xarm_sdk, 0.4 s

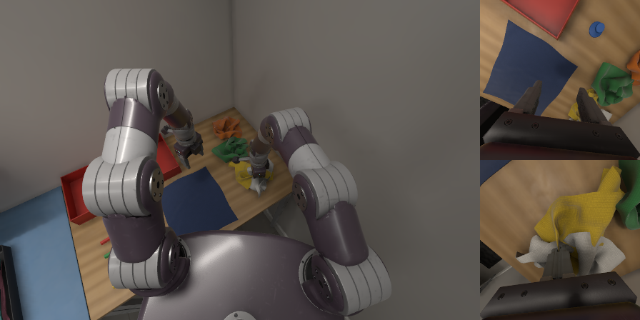R 469 -30 839, 0 0 -100, 98 22 0, 3. L 457 227 970, 0 0 -100, 86 -51 0, 68. Base. Head 5 57. Camera 13 7 1678, 54 4 -84, 8 -100 0
right.set_servo_cartesian([468.6, -29.7, 839.2, 179.8, 0.2, 102.7])
right.set_gripper_position(23)
left.set_servo_cartesian([457.4, 227.3, 970.3, 179.8, -0.2, 59.3])
left.set_gripper_position(618)
base.move(0.0, 0.0, 0.0)
head.move(4.6, 57.2)

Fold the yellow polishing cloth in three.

right.set_servo_cartesian([470.7, -21.2, 889.8, 179.4, 0.3, 101.9])
right.set_gripper_position(46)
left.set_servo_cartesian([457.3, 227.3, 970.3, 179.8, -0.2, 59.3])
base.move(0.1, 0.0, 0.0)
head.move(4.7, 57.2)
